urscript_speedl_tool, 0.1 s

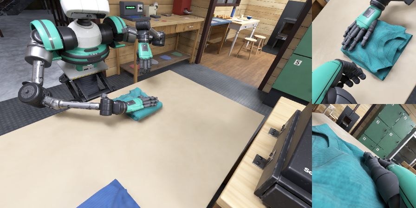R -28 547 636, 40 87 28, 70 -49 52, 28, tips 55 104 74, 26 141 100, 4 153 102, -17 145 98, -40 123 85. L -59 396 858, -15 97 20, -35 -24 91, 75, tips 15 -2 124, 21 -92 125, 4 -92 125, -13 -92 122, -28 -94 108. Base. Camera 1331, 6 61 79, 100 -9 0

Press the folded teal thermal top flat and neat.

speedl(in_tool([-0.003, -0.008, 0.011, 0.00, 0.00, 0.00]), a=5) # right
rq_move(179) # right
set_thumb([0.000, 0.000, 0.000]) # right
set_index([0.000, 0.000, 0.000]) # right
set_middle([0.000, 0.000, 0.000]) # right
set_ring([0.000, 0.000, 0.000]) # right
set_little([0.000, 0.000, 0.000]) # right
speedl(in_tool([0.000, 0.000, 0.000, 0.00, 0.00, 0.00]), a=5) # left
rq_move(57) # left
set_thumb([0.000, 0.000, 0.000]) # left
set_index([0.000, 0.000, 0.000]) # left
set_middle([0.000, 0.000, 0.000]) # left
set_ring([0.000, 0.000, 0.000]) # left
set_little([0.000, 0.000, 0.000]) # left
set_base([0.000, 0.000, 0.00])
